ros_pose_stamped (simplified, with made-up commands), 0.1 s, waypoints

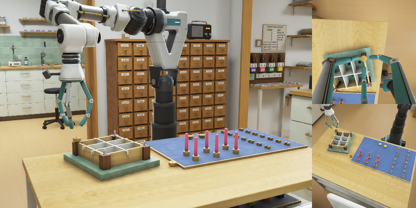R 360 -669 892, 0 0 -100, -79 61 0, 38, tips 0 -25 199, 22 13 200, -22 13 200. Base. Camera 1464 -1134 1145, -80 58 -16, 59 81 0
pose: {position: {x: 0.3604, y: -0.6687, z: 0.8920}, orientation: {x: -0.440, y: 0.898, z: -0.001, w: 0.000}}
gripper: {position: 0.0377}
thumb: {thumb_x: 0.0000, thumb_y: -0.0252, thumb_z: 0.1994}
index: {index_x: 0.0217, index_y: 0.0125, index_z: 0.1995}
middle: {middle_x: -0.0220, middle_y: 0.0130, middle_z: 0.1996}
base: {forward: 0.0000, left: 0.0000, turn_left: 0.000}

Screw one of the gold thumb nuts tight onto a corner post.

pose: {position: {x: 0.3617, y: -0.6612, z: 0.8850}, orientation: {x: -0.584, y: 0.812, z: -0.001, w: 0.001}}
gripper: {position: 0.0375}
thumb: {thumb_x: 0.0000, thumb_y: -0.0247, thumb_z: 0.1993}
index: {index_x: 0.0211, index_y: 0.0124, index_z: 0.1994}
middle: {middle_x: -0.0215, middle_y: 0.0128, middle_z: 0.1995}
base: {forward: 0.0001, left: 0.0005, turn_left: 0.000}
